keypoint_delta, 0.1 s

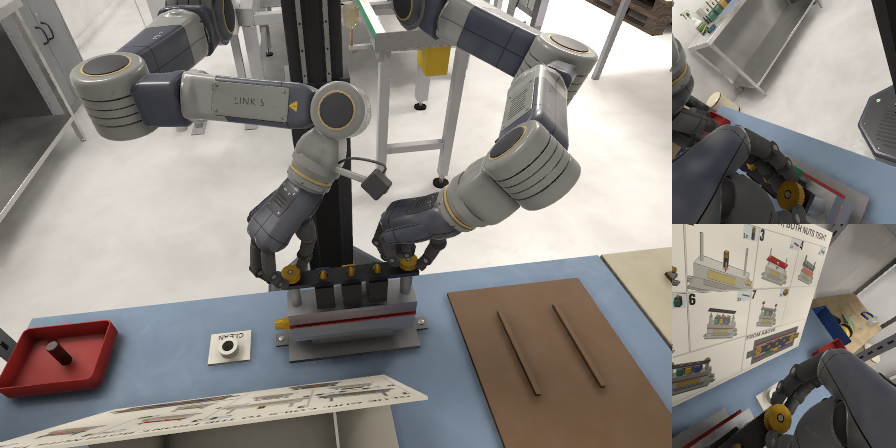R -86 454 381, 0 100 0, -81 0 -58, 19, tips 13 28 124, 24 63 125, 6 63 125, -10 43 56, -22 41 51. L 84 453 400, -1 100 0, 89 1 -46, 19, tips 16 -28 124, 24 -62 125, 6 -62 125, -10 -42 56, -22 -42 51. Base. Camera 1483, -3 69 72, 100 4 0

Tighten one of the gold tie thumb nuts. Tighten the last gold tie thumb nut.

R500500498503500505498500497t502498500i500503500m500502500r500500500l500500500 L500501499507499502497500501t499502500i500498500m500497500r500500500l500500500 B500500500
